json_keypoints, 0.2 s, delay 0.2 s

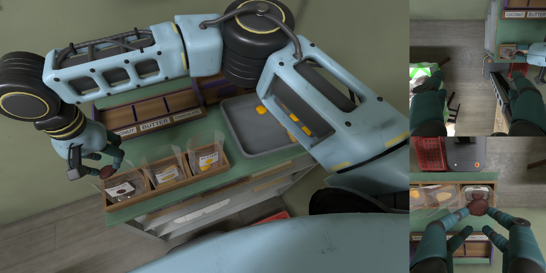R 371 129 1022, 0 0 -100, -1 100 0, 28, tips 18 -22 131, 19 22 132, -19 16 130, -19 -16 130. L 329 320 1220, 0 0 -100, 0 -100 0, 112, tips 19 66 131, 19 -66 131, -19 -66 131, -19 66 131. Base. Head -20 57. Camera 119 -21 1417, 50 -19 -84, -34 -94 0
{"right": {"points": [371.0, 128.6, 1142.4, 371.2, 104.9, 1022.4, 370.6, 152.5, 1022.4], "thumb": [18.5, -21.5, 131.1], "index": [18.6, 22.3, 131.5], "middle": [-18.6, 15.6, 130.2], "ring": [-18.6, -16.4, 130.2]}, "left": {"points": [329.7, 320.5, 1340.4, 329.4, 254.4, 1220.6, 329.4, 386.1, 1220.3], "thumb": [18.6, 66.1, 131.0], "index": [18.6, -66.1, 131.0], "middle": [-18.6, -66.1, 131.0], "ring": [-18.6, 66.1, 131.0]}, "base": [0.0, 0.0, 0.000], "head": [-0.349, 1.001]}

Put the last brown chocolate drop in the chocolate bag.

{"right": {"points": [371.1, 126.9, 1142.8, 371.3, 110.4, 1022.8, 370.8, 143.6, 1022.8], "thumb": [19.0, -17.6, 130.9], "index": [20.6, 16.4, 130.2], "middle": [-18.6, 15.2, 130.2], "ring": [-18.6, -15.9, 130.1]}, "left": {"points": [329.5, 320.5, 1340.4, 329.3, 254.6, 1220.5, 329.3, 386.3, 1220.3]}}
